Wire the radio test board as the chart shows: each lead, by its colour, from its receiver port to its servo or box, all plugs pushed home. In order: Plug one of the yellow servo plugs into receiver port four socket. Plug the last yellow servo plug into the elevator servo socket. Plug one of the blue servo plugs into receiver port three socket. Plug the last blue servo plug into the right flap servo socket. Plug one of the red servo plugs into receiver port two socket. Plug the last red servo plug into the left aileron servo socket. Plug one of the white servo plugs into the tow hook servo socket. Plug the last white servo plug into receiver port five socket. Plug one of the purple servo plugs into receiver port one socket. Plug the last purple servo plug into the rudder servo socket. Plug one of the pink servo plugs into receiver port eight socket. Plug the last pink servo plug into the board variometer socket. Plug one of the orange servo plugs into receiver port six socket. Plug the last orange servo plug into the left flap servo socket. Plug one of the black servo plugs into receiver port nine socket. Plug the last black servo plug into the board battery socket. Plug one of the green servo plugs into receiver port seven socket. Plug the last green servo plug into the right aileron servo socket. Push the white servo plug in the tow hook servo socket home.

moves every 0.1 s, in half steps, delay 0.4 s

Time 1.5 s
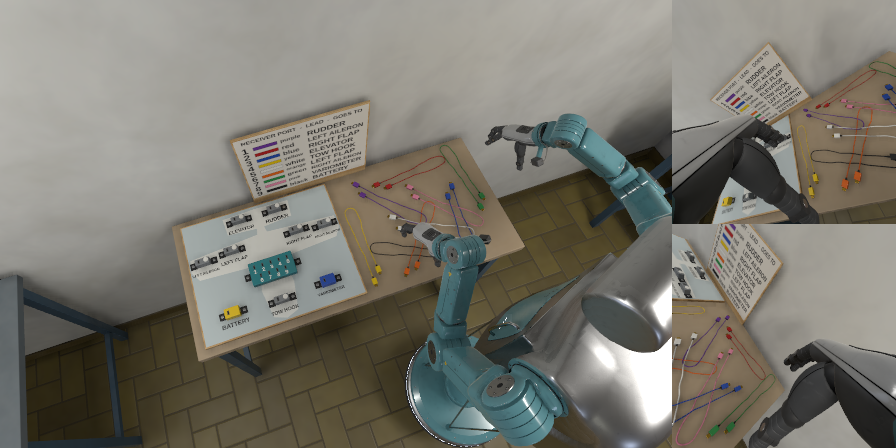C564 R625760432500600500438500579096t515488623i521606624m504606625e701746393 L560767361500600500562500422096t515512623i521394624m504394625e571772294

hold
Lm500502500
Li498500500m500519499
Li496500500m500544485
Li495500500m501556462
Li496500500m502544456
Lm502520467
Lm501505485
Lm501502493
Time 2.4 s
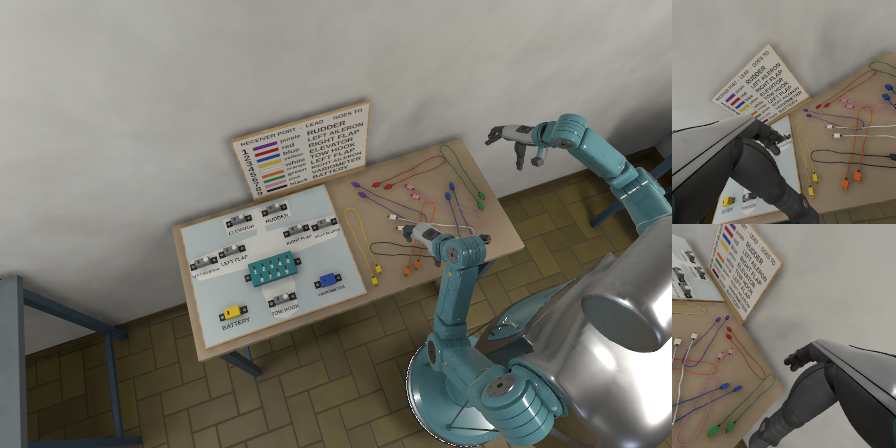C564 R625760432500600500438500579096t515488623i521606624m504606625e701746393 L560767361500600500562500422082t515512623i518394624m504436611e571772294

Lm500500495
Rm500498500
Ri498500500m500481499
Ri496500500m500456485
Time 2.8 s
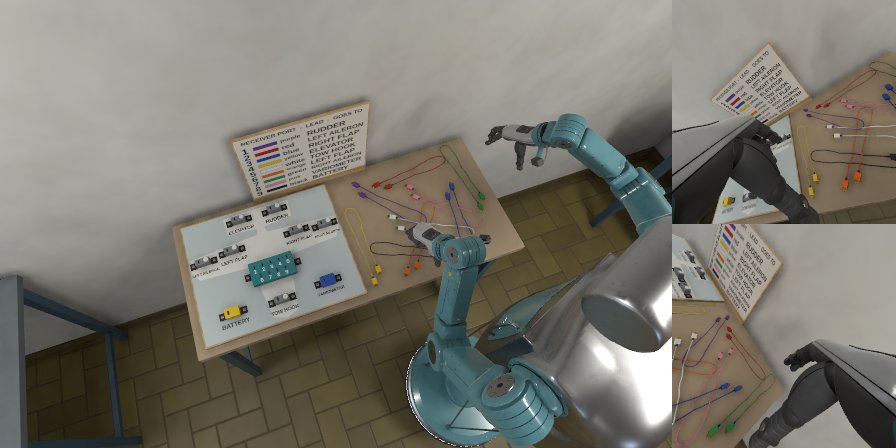C564 R625760432500600500438500579096t515488623i521606624m504606625e701746393 L560767361500600500562500422072t515512623i516395624m506456579e571772294

Ri495500500m501444462
Ri496500500m502456456
Rm502480467
Rm501495485
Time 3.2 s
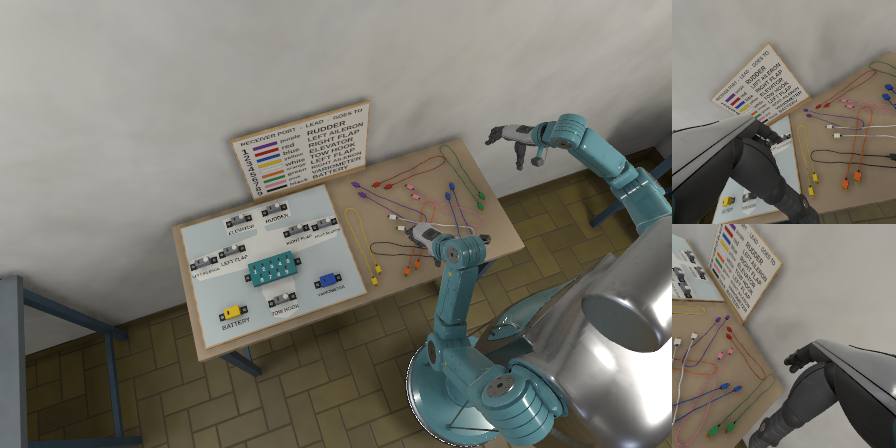C564 R625760432500600500438500579093t515488623i519606624m504586623e701746393 L560767361500600500562500422072t515512623i516395624m506456574e571772294

Rm501498493
Rm500500495
R503478502498492503500m500500496
R507444507496478510500
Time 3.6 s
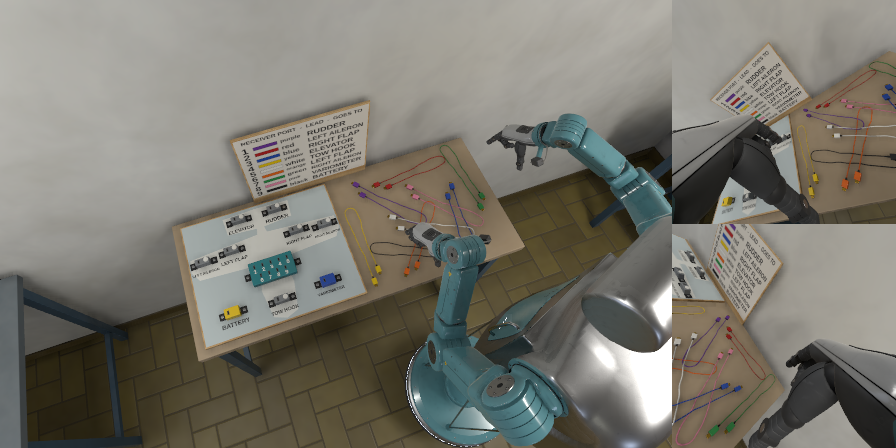C564 R625760432500600500438500579072t515488623i516605624m506544579e701746393 L560767361500600500562500422072t515512623i516395624m506456574e571772294

R513424510494470513500
R518426513494468513500
R518430516494468513500
R519434519494468513500
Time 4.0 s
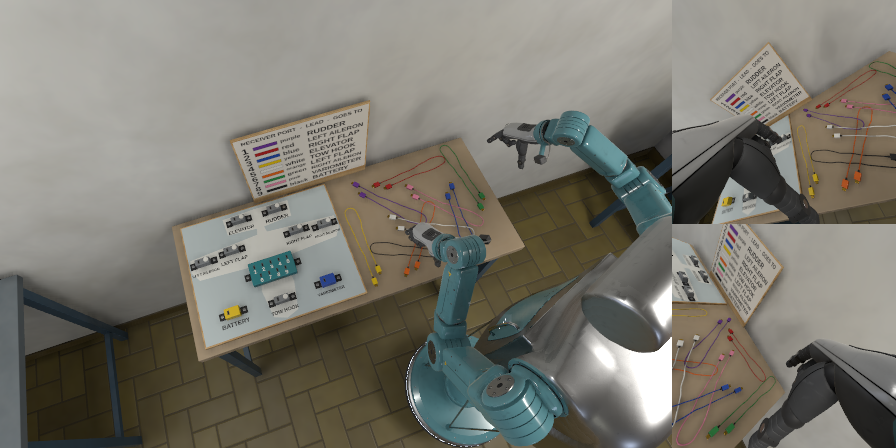C564 R626754433497600499433499574072t515488623i516605624m506544574e702744394 L560767361500600500562500422072t515512623i516395624m506456574e571772294

R521434520493468512500
R521432520492466514500
R522430521493466515500
R523428524494468513500
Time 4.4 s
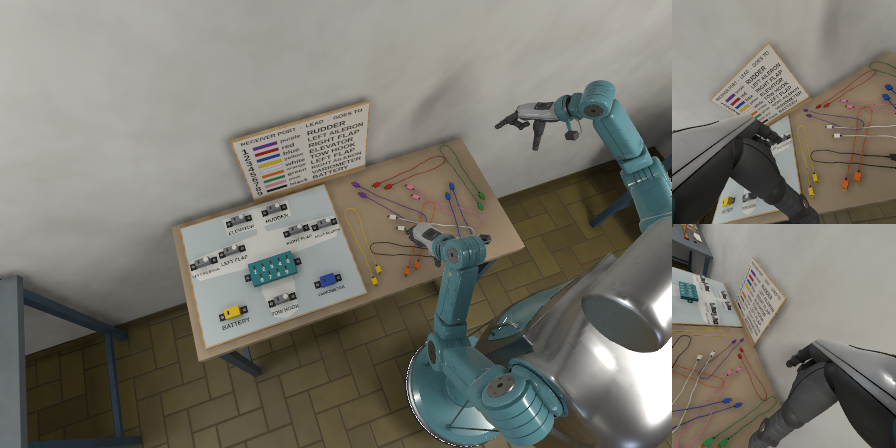C564 R629739436488599493417494556072t515488623i516605624m506544574e703737397 L560767361500600500562500422072t515512623i516395624m506456574e571772294

R523420524495470511500e474442526
R525412525495470511500e481420526
R521432520495480508500e492432516
R511470509498492503500
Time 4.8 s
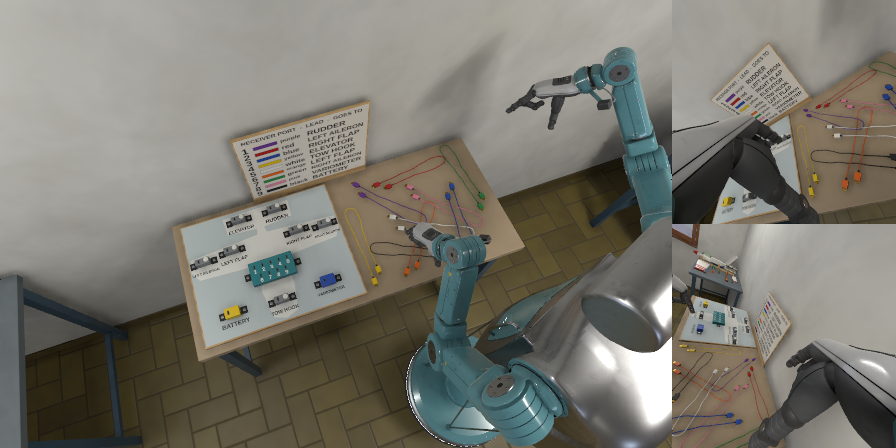C564 R634724440481597484407488534072t515488623i516605624m506544574e699729402 L560767361500600500562500422072t515512623i516395624m506456574e571772294

hold
hold
hold
R500500500
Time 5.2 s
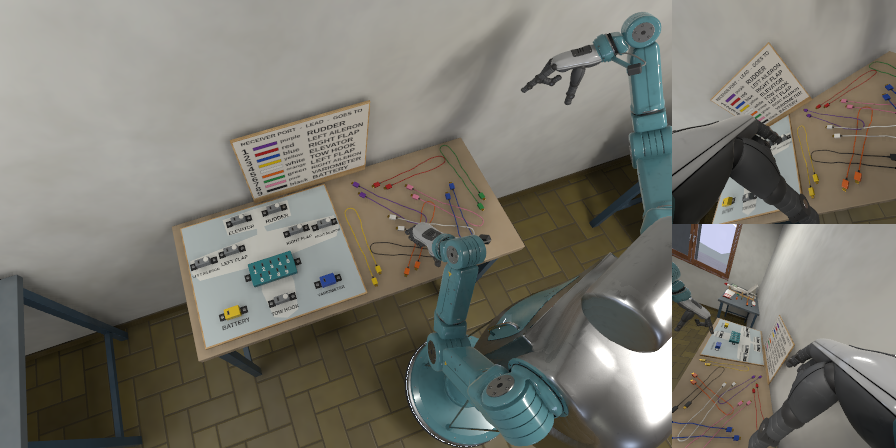C564 R638710443478595478404482520072t515488623i516605624m506544574e696717406 L560767361500600500562500422072t515512623i516395624m506456574e571772294

hold
L503500502500502500500
L507502507497508501500
L513506513493518500500e488494509
L521510520490526501500e478490512
L526512523486534503500e476486516
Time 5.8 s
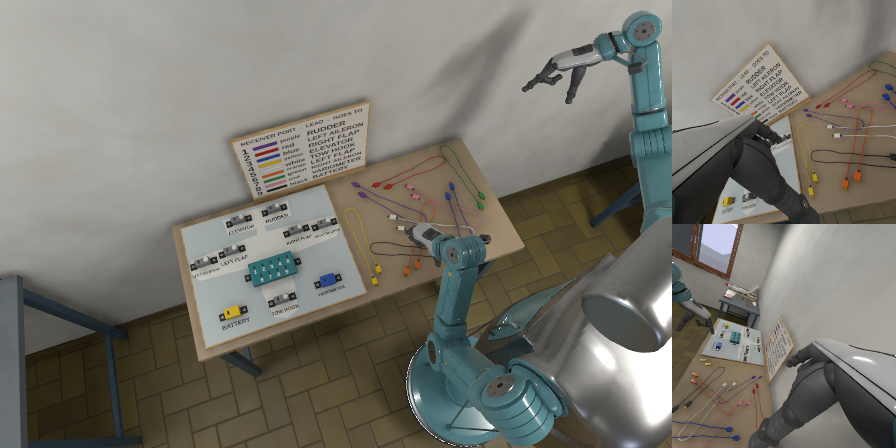C564 R638710443478595478404483520072t515488623i516605624m506544574e696717406 L560767361500600500562500421072t515512623i516395624m506456574e571772294

L529514525482542503500e474482519
L532518525478546501500e467478522
L534522521477552500500e464474524
L532526517473556497500e461470525
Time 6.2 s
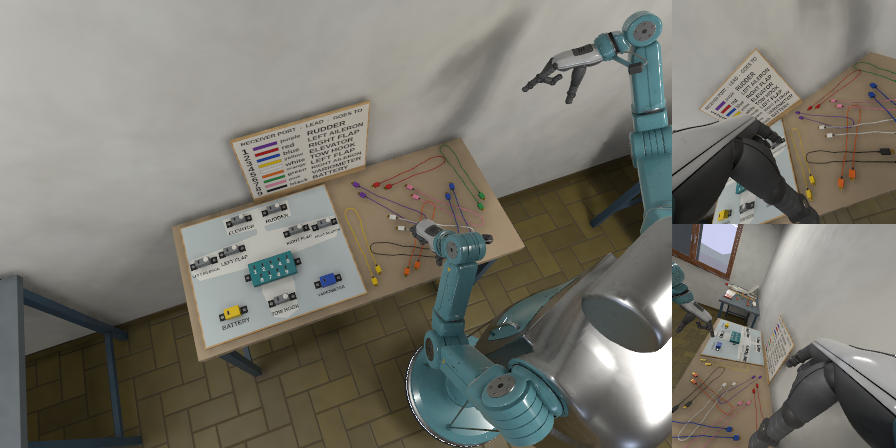C564 R638710443478595478404483520072t515488623i516605624m506544574e696717406 L563768364499600494550496413072t515512623i516395624m506456574e567770297

L527526510469556497500e458462526
L520524503468556494500e455458526
L510520495466556490500e454454525
L500516488464552487500e454448525
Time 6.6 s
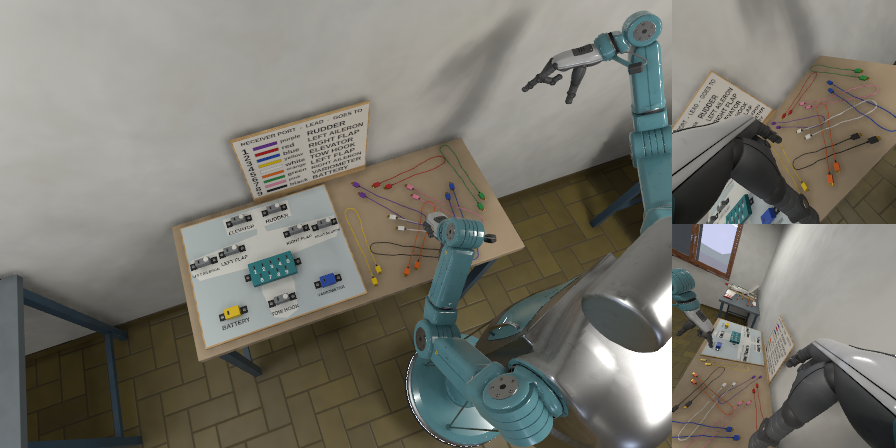C564 R638710443478595478404483520072t515488623i516605624m506544574e696717406 L570772369492597479515481403072t515512623i516395624m506456574e560764303

L492506486464548482500e454442525
L483496482464542478500e455438524
L477486481465536473500e458436521
L471474482470528469500e461434518
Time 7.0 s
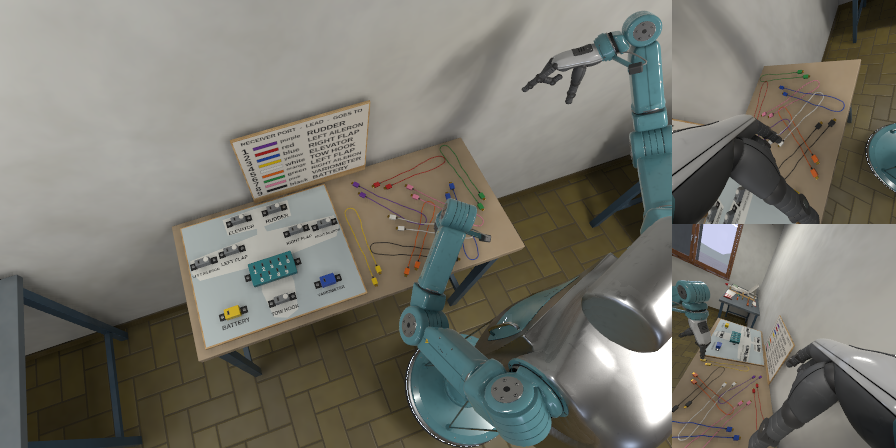C564 R638710443478595478404483520072t515488623i516605624m506544574e696717406 L573777368483590460475457413072t515512623i516395624m506456574e551754308

L466460486475520465500e463432514
L463448491480514464500e465430511
L464440497487508461500e470432507
L466432502492502460500e474434505
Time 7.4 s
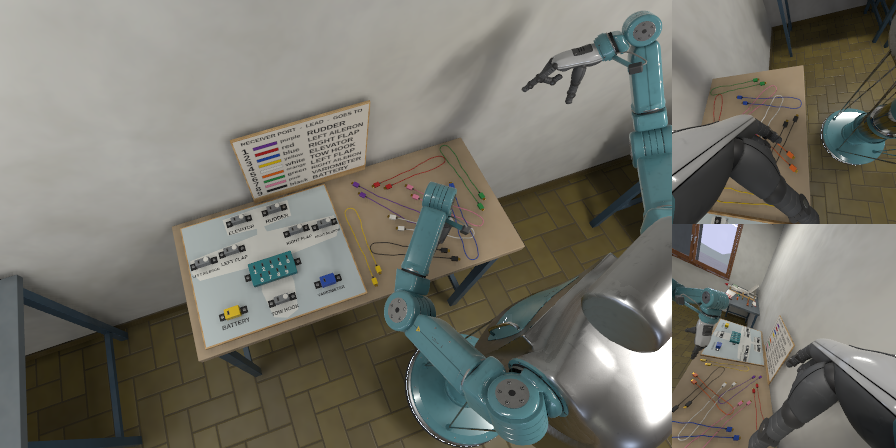C564 R638710443478595478404483520072t515488623i516605624m506544574e696717406 L570776364482581445447444436072t515512623i516395624m506456574e543744312

L465428507498498461500e476434501
L465424511503494464500e480440497
L467424512508492468500e483446497
L468426513512490470500e484452495
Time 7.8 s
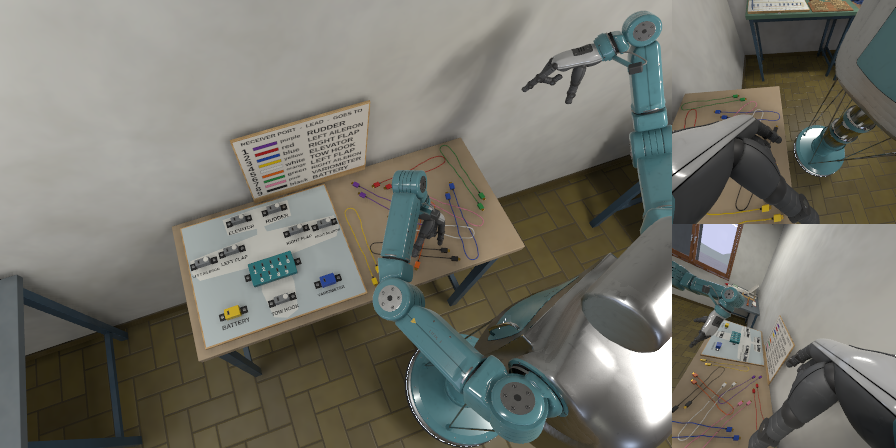C564 R637710443478595478404483520072t515488623i516605624m506544574e696717406 L562763362498575433425455452072t515512623i516395624m506456574e535725315

L471430513514490473500e486456496
L474438512514492478500e492462495
L478448510513494482500e494468494
L483460508510494487500e497476498
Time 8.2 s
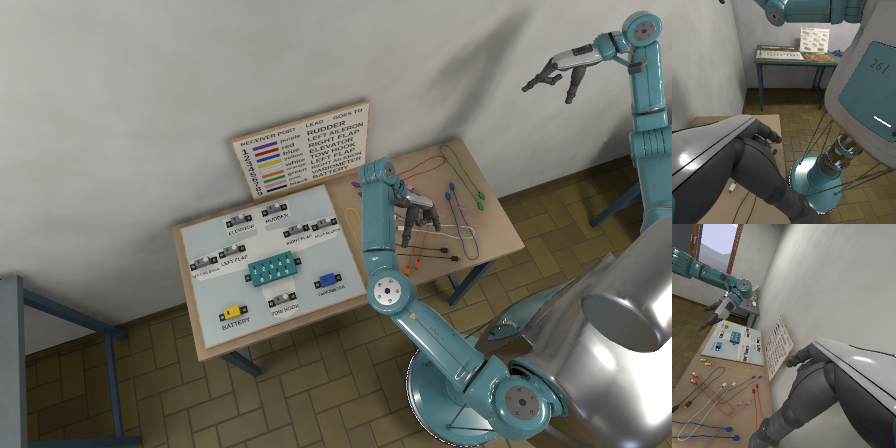C564 R638710443478595478404483520072t515488623i516605624m506544574e696717406 L555747364520575437418477448072t515512623i516395624m506456574e531713314

L488472504508496491500
L494486501
hold
L500500500
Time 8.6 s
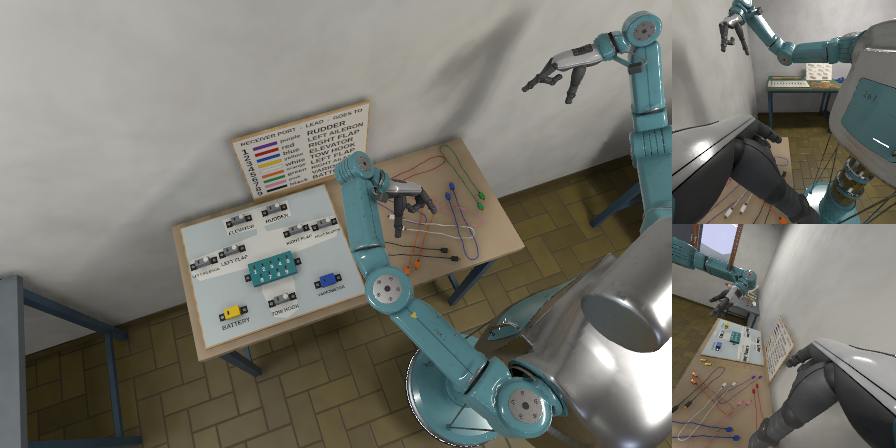C564 R638710443478595478404483520072t515488623i516605624m506544574e696717406 L551734367535576446419496441072t515512623i516395624m506456574e529706313

L500500500
hold
Lt500496501i500509501
L500500500500498500500t500491501i500514501
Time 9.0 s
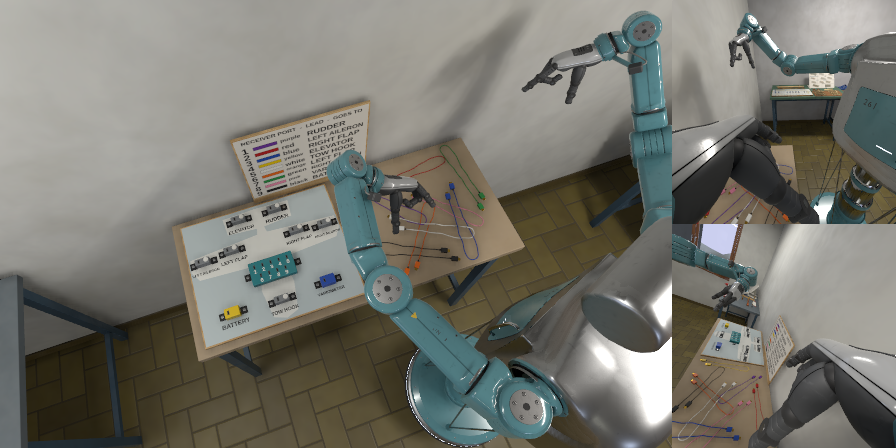C564 R638710443478595478404483520072t515488623i516605624m506544574e696717406 L550732368538577448420500440072t515512623i516395624m506456574e529706313

Lt500489501i500516501
Lt500487500i500514500
Lt500488500i500514500
Lt500487500i500513500
Lt500487500i500513500
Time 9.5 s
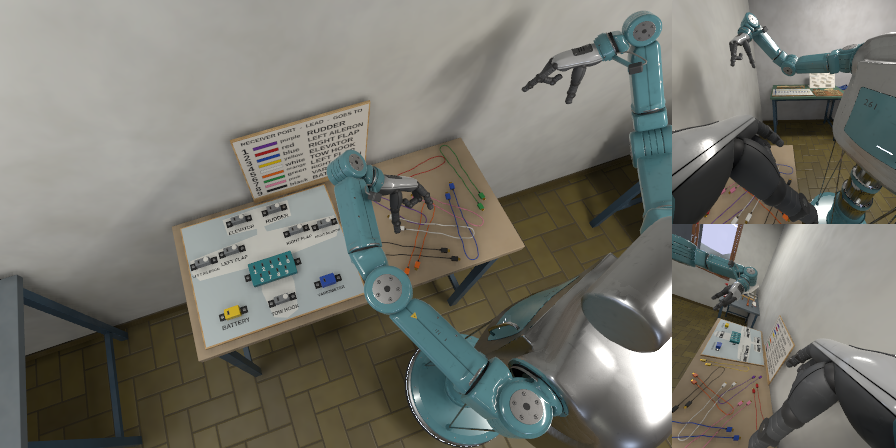C564 R638710443478595478404483520072t515488623i516605624m506544574e696717406 L550732368539577449420500440057t515504624i516408625m506456574e529706313

Lt500488500i500505500
Lt500489500i500504500
Lt500498500
Lt501490498i501515497m500500498
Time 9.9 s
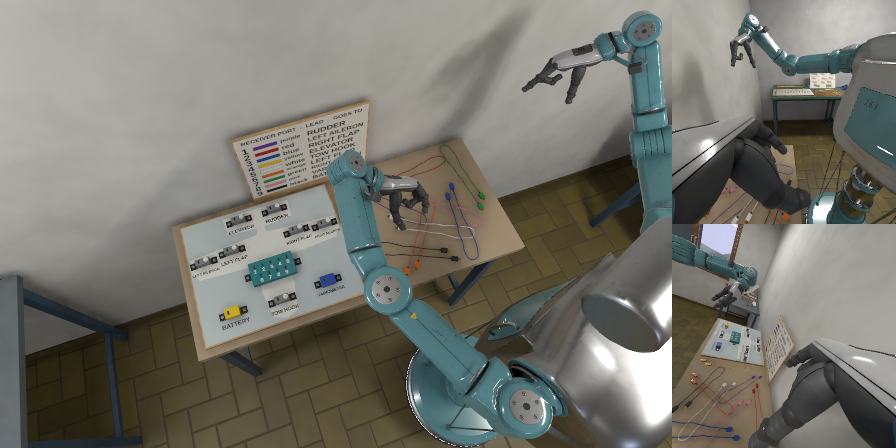C564 R638710443478595478404483520072t515488623i516605624m506544574e696717406 L550732368539577449420500440035t515490624i516424625m506456574e529706313

R500504500 L500506500t500499500i500502500m500501500
R500514500e497514501 L499514502t499497500e502524504
R499524502e496526502 L499522502t500490499i500507499m500500499e503542507
R499532502e495536504 L502532501498500499500t499500501i499497501m500499500e500552504
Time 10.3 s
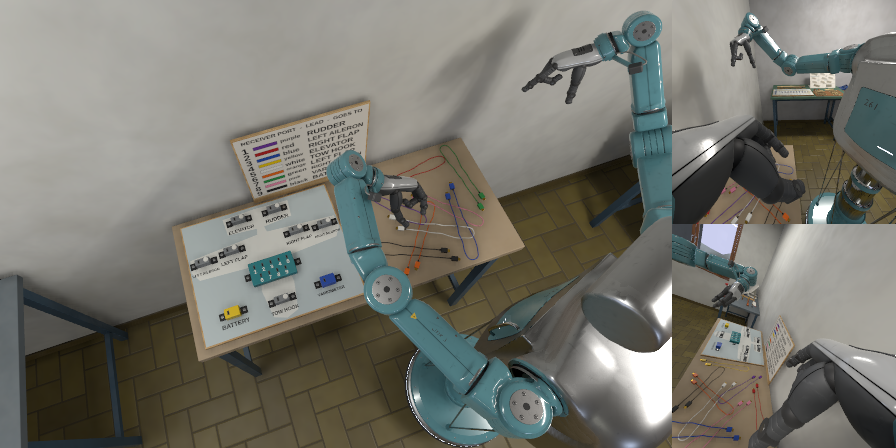C564 R638710443478595478404483520072t515488623i516605624m506544574e696717406 L550732368539577449420500440023t515481624i516430625m506456574e529706313

R499538502e495542504 L502540501t500494499i500505499e496556502
R498546499e498550503 L500546500t500504501i499493501m500500501e496562502
R498554499e501554503 L500552500e496566502
R500550500e501552503 L500552500e496562502
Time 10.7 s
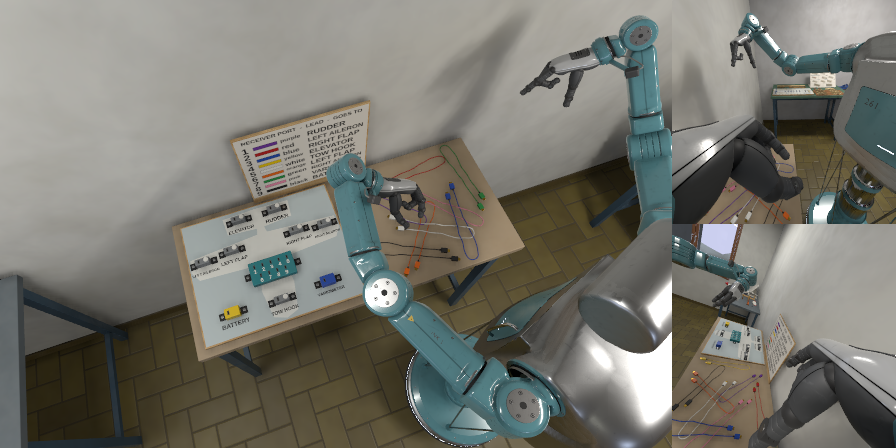C564 R637715443478595478404483520072t515488623i516605624m506544574e696722406 L550737368539576449420500440012t515473624i516436624m506457573e529713314

R502544501e501546503 L500546500t500502500e496556502
R500538500e498540503 L500536500e494550501
R500536500e497538505 L500536500e493548503
R500538500e500540504 L500540500e493550503
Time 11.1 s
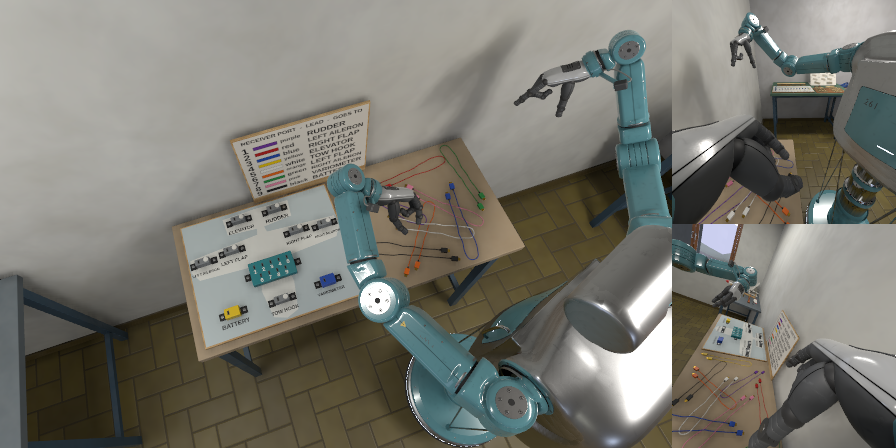C564 R637726443478595478404483520072t515488623i516605624m506544574e695733407 L550748368539576448420500440018t515476624i515430625m506456574e528727314

R499540502e500542504 L499540502e493550503
R499538502e499542506 L499538502e493550503
R500540500e499544506 L500540500e493554503
R500540500498500499500e500544504 L500540500e493554503
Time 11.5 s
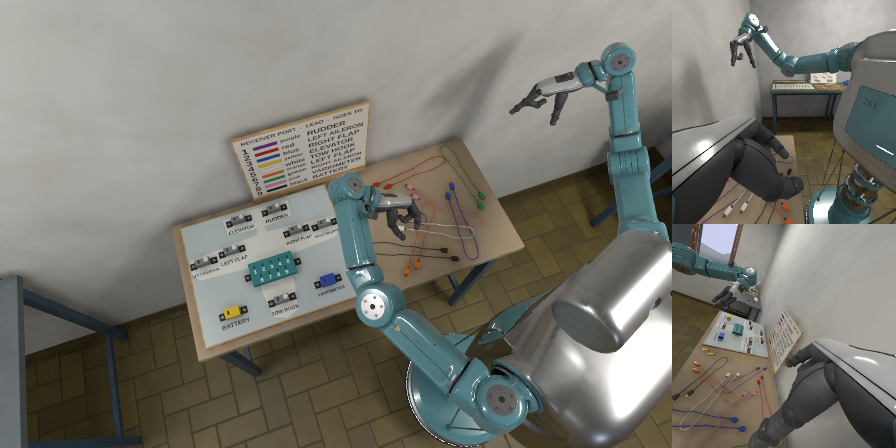C564 R637735443479595478404483520072t515488623i516605624m506544574e695742407 L550756368539576448420500440019t515477624i515429625m506456574e527738314

R500544500e500546504 L500542500e493556503
R500542500e500546504 L500542500e492556502
R500542500e501546506 L500544500e492556502
R500540500e501544506 L500540500e493554503
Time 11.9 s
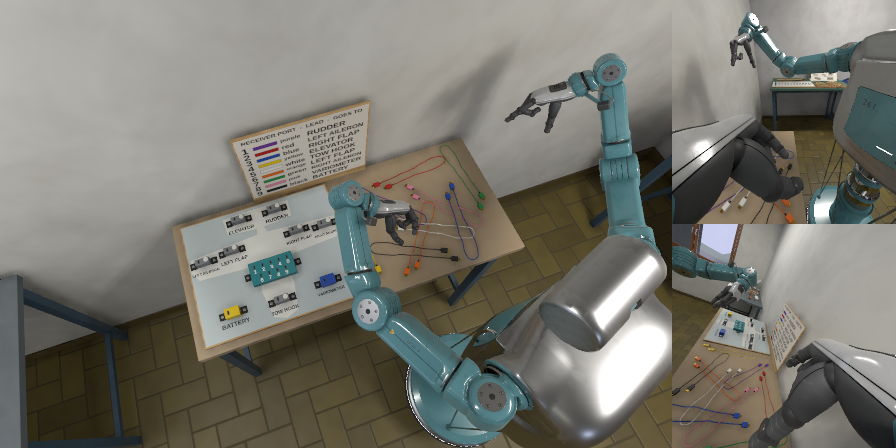C564 R637742444479595478404483520072t515488623i516605624m506544574e695749408 L550764368539576448420500440019t515477624i515429625m506456574e526747315

R500542500e501546506 L500540500e493554503
R500542500e501546506 L500542500e492556505
R500542500e501546506 L500542500e492558505
R500540500e500546507 L500540500e492556505
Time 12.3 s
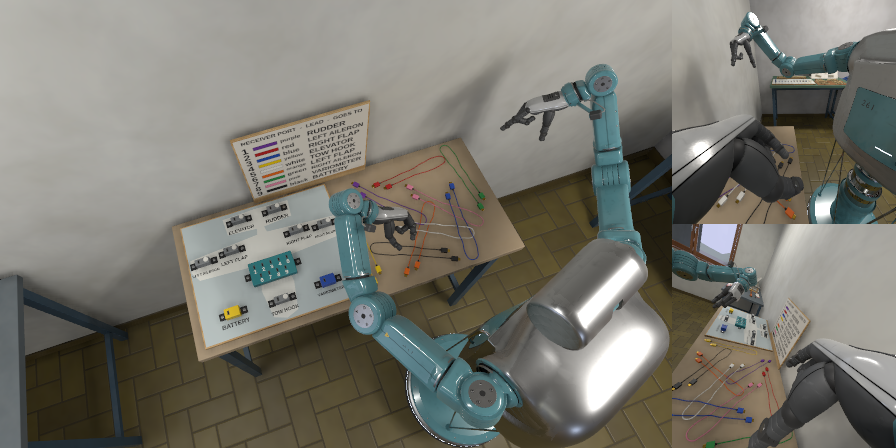C564 R637752444479595478403483520072t515488623i516605624m506544574e695762409 L550774368539576448420500440019t515477624i515429625m506456574e524762315

R500540500e500546507 L500540500e492556505
R500544500e501548506 L500544500e492558505
R500544500e502548504 L500544500e492558505
R500540500e501544506 L500540500e494556506
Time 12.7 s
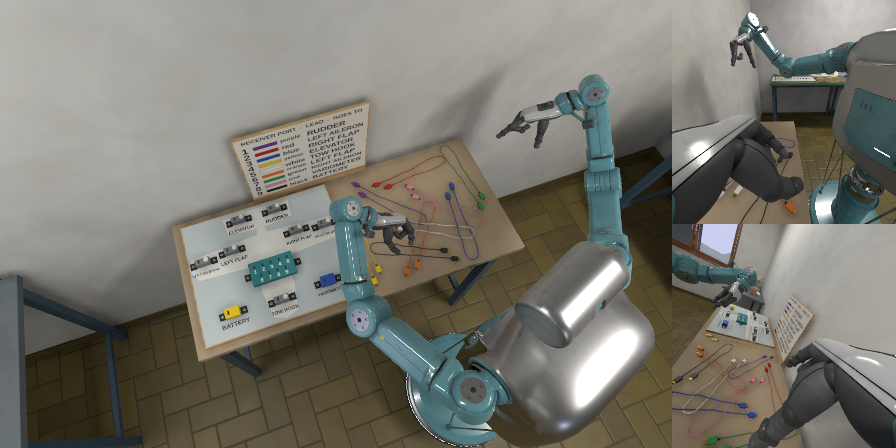C564 R637760444479595478403483520072t515488623i516605624m506544574e696769410 L549782368539576448420500440019t515477624i515429625m506456574e522771316

R501536498e503542507 L501536498e494554506
R501532498e503540507 L501532498e493552507
R501526498e499536509 L501526498e490548508
R501516498502500501500e499526506 L500518500e494532506
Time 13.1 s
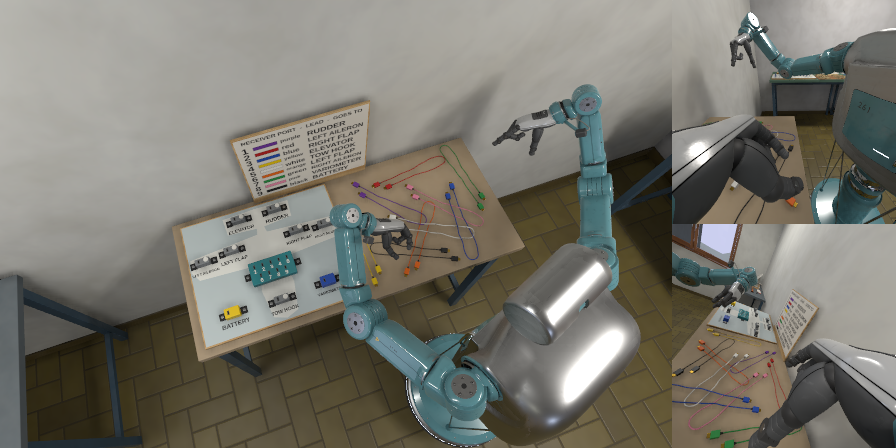C564 R637770444479595478403483520072t515488623i516605624m506544574e696779412 L549791368539576448420500439019t515477624i515429625m506456574e521783317

Re502512501 L500508500e496514502
hold
hold
L500502500
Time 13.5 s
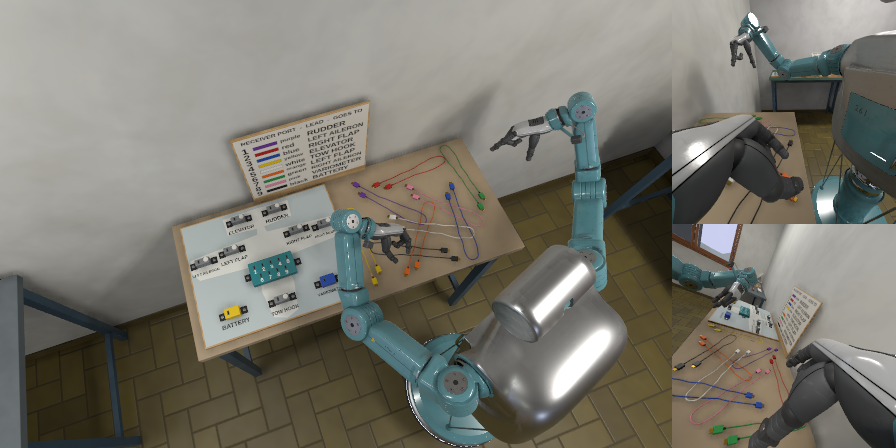C564 R637776443479595478403483520072t515488623i516605624m506544574e696788413 L550797368539576448420500440019t515477624i515429625m506456574e519794318

L500502500
hold
B501505496
B503515486
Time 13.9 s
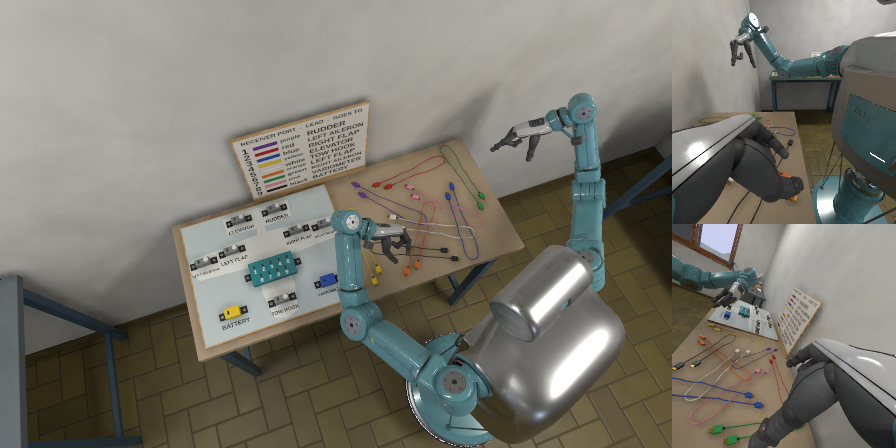C564 R637776443478595478404483520072t515488623i516605624m506544574e696789413 L550798368539576448420500440019t515477624i515429625m506456574e518796319

R498500499 B505529474
B508542463
B510551455
B512556450
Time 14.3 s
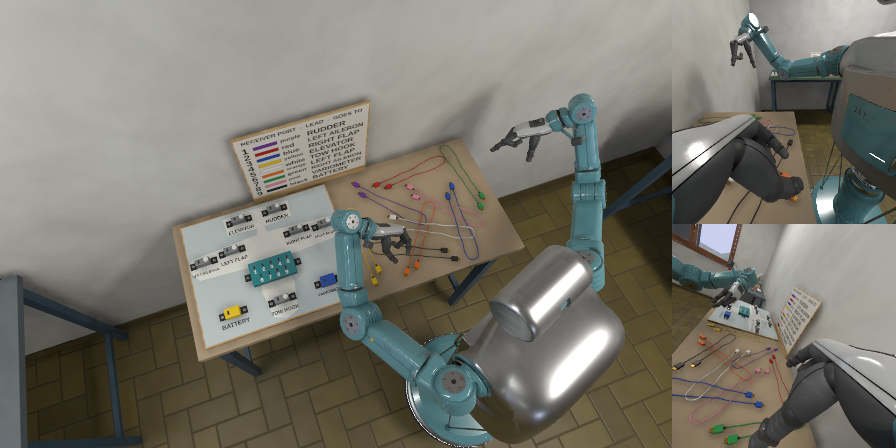C564 R638776442478595479404483522072t515488623i516605624m506544574e696789411 L549797368538576448419500441019t515477624i515429625m506456574e516796320

B513558447
B512557448
B511553452
B509545459
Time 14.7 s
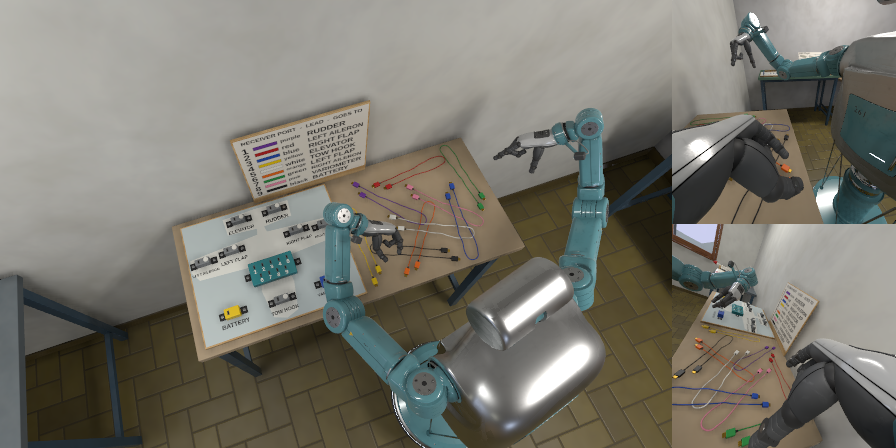C564 R638776431475595482408483534072t515488623i516605624m506544574e692789392 L540798369531576443412500452019t515477624i515429625m506456574e502796326

B507534469
B504521481
B502508492
hold
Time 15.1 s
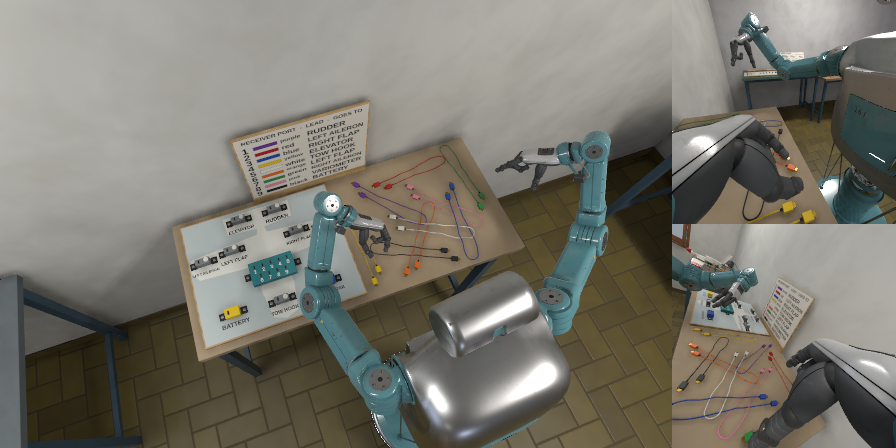C564 R637776418473595486414483548072t515488623i516605624m506544574e684789372 L531798372522576439406500466019t515477624i515429625m506456574e486796335

hold
hold
hold
hold
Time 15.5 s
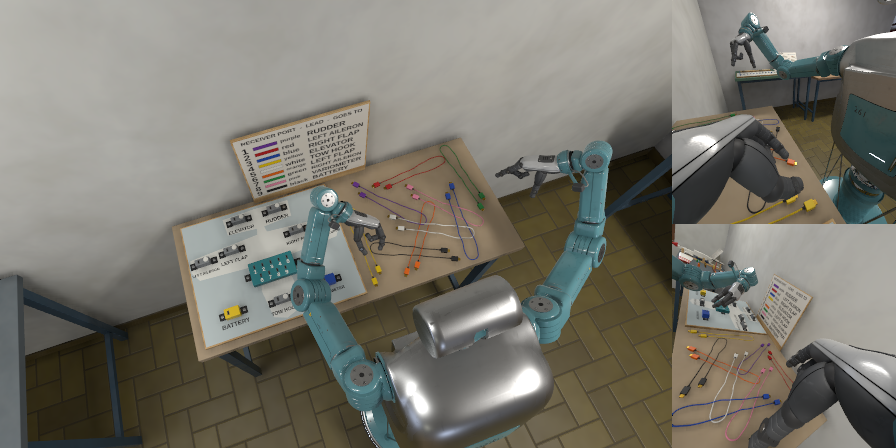C564 R636776415473595487416483551072t515488623i516605624m506544574e682789368 L528798373520576438405500469019t515477624i515429625m506456574e483796337

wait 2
Le486488496
Le472474492
Le469468490
Le470466491
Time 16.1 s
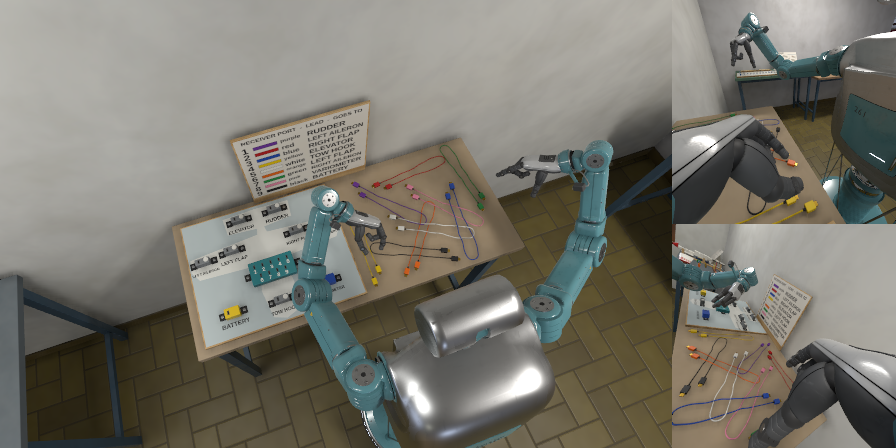C564 R637776416472595487416483551072t515488623i516605624m506544574e682789368 L529798373520576438405500469019t515477624i515429625m506456574e483796337

Le473464490
Le475464491
hold
Le492488497
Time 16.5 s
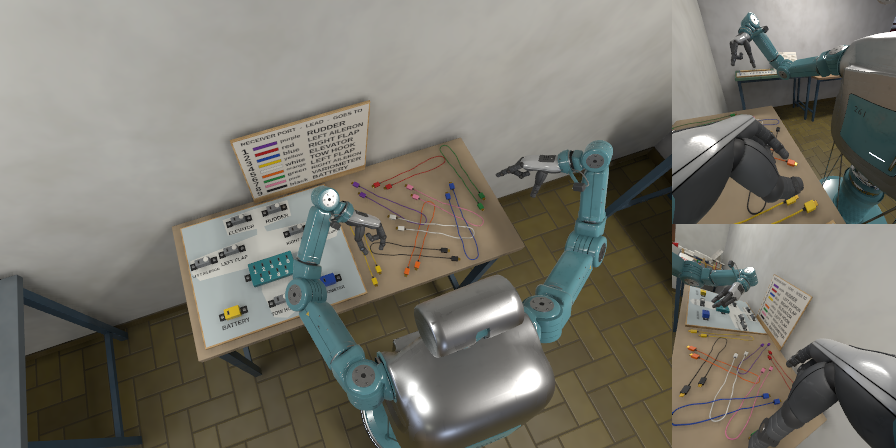C564 R637776416472595487416483551072t515488623i516605624m506544574e682789368 L529798373520576438405500469019t515477624i515429625m506456574e479792336

hold
hold
hold
L486510534
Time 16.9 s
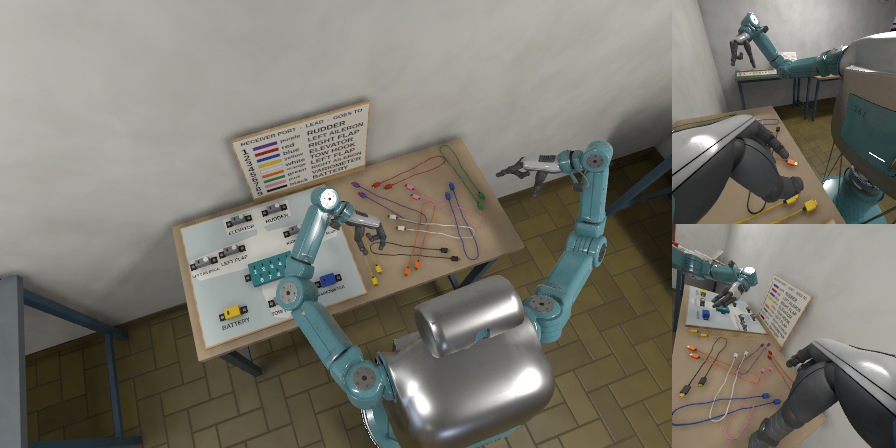C564 R636776416472595487416483551072t515488623i516605624m506544574e682789368 L529798373520576438405500469019t515477624i515429625m506456574e474785335

L474522564500498500500
L476548558
L483570532502496501500
L496582500
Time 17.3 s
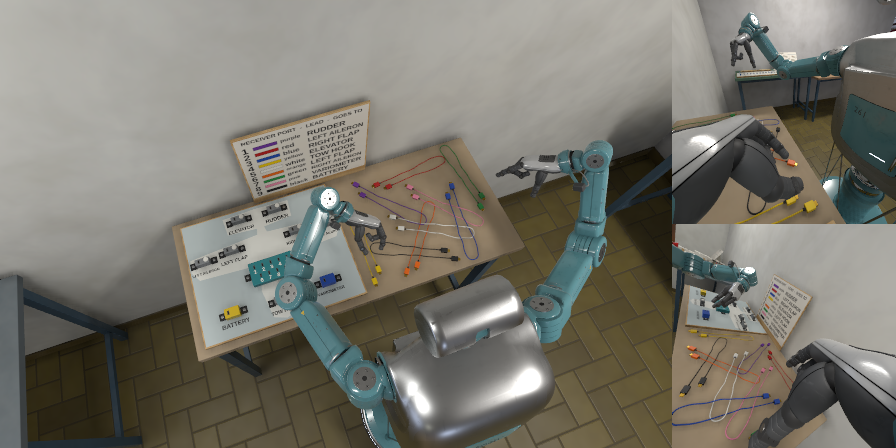C564 R637776416472595487416483551072t515488623i516605624m506544574e682789368 L529798373520576438405500469019t515477624i515429625m506456574e474784334

L506582475
L513576461500498500500e467550463
L513566456
L514552459
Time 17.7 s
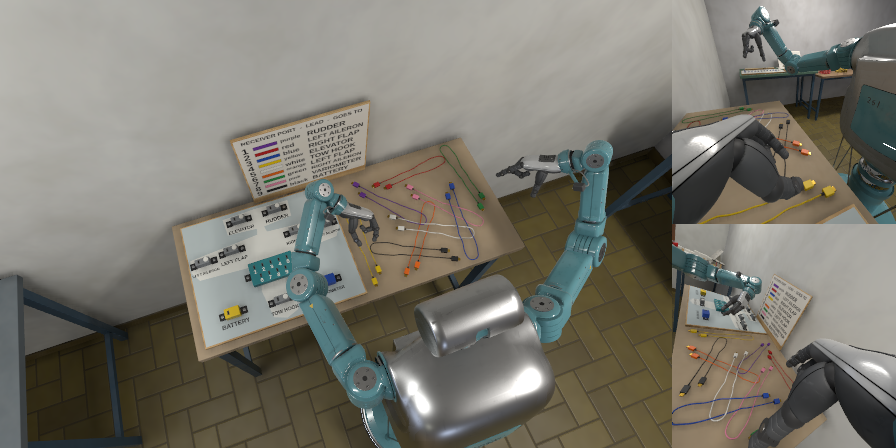C564 R637776416473595487416483551072t515488623i516605624m506544574e682789368 L524809384521576439406500467019t515477624i515429625m506456574e480787338

L511540467
L507522481
hold
hold
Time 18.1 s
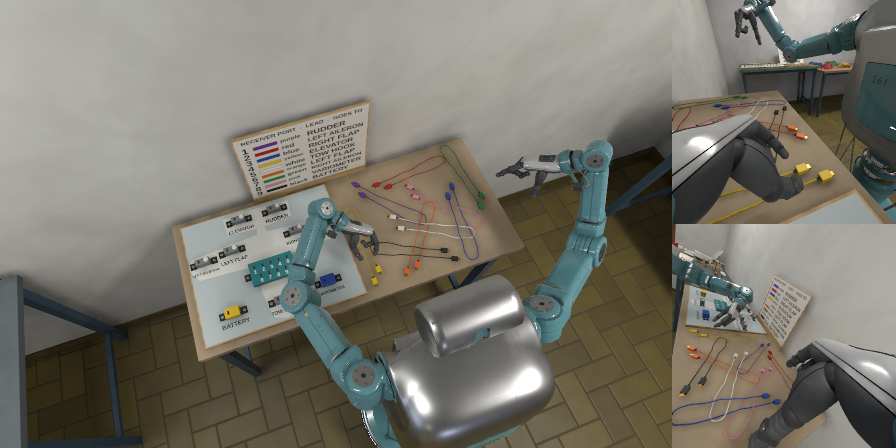C564 R637776416472595487416483551072t515488623i516605624m506544574e682789368 L527825376522576439406500466019t515477624i515429625m506456574e474797331

hold
hold
L506504483497500498500
L514508466490500496500
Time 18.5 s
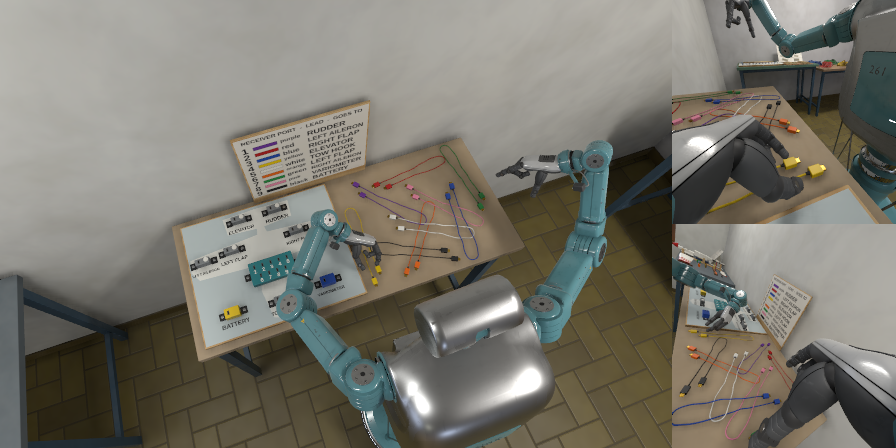C564 R637776416472595487416483551072t515488623i516605624m506544574e682789368 L528829372522576439406500466019t515477624i515429625m506456574e473799329

L515516465489500495500
L511520471490500496500
L508522479494500499500
L506520487
L504520490
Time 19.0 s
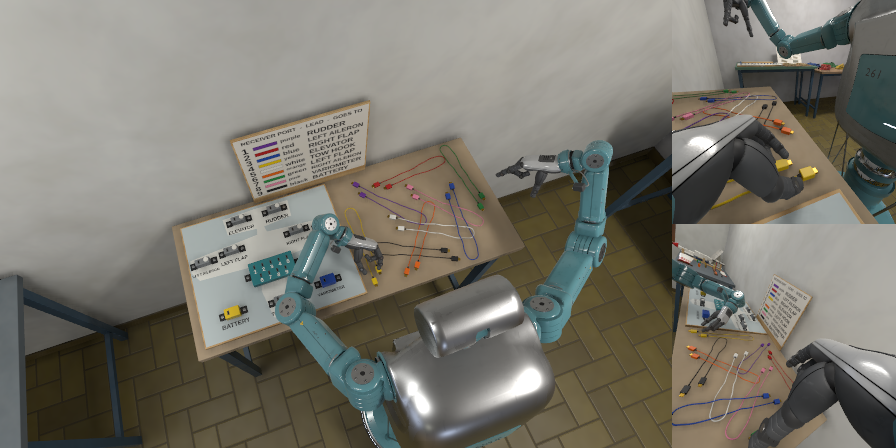C564 R637776416472595487416483551072t515488623i516605624m506544574e682789368 L530830367523573436406500466019t515477624i515429625m506456574e471802326

L501516494
L501510498
hold
hold
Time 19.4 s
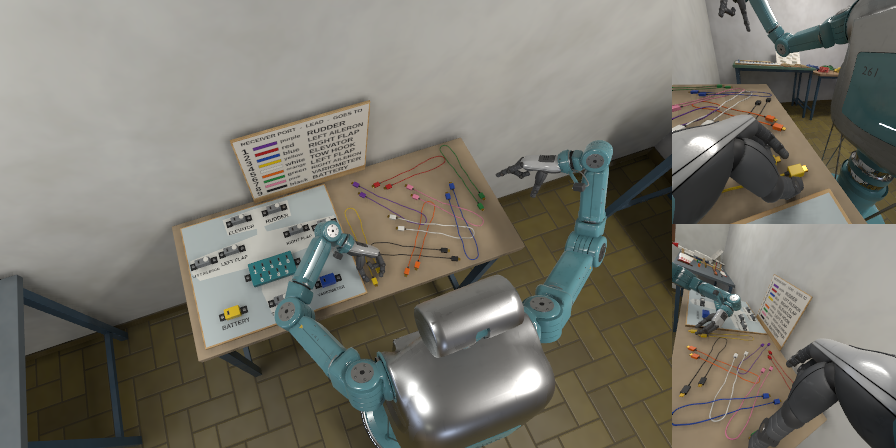C564 R637776416472595487416483551072t515488623i516605624m506544574e682789368 L531834363524571434406500466019t515477624i515429625m506456574e471805324

Lt499497500i500502500
Lt499495500i500504500
hold
Lt499495500i500505500
Lt499496500i500505500
Lt499496500i500505500
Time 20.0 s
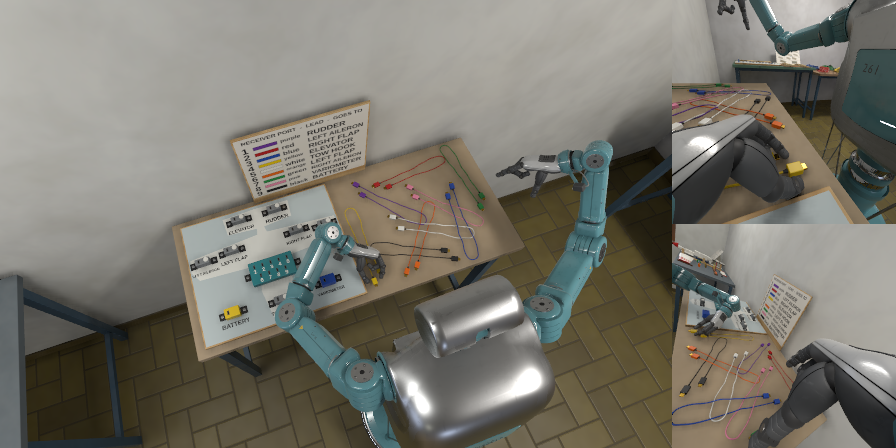C564 R637776416472595487416483551072t515488623i516605624m506544574e682789368 L532835363524571434406500466018t516476624i515430625m506456574e471806323

Lt499495500i500506500
Li500506500
Lt499495500i500507500
Lt499495500i500508500
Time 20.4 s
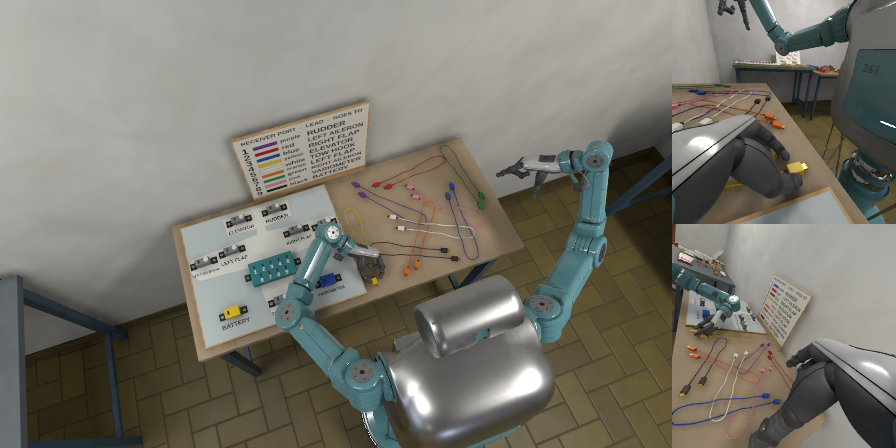C564 R637776416472595487416483551072t515488623i516605624m506544574e682789368 L532835363524571434406500466011t516471625i516434626m506457574e471806323

Lt499495499i500508499
Lt499497499i500506498
Lt500492497i501510496m500500499
Lt500487496i502515495m500500497
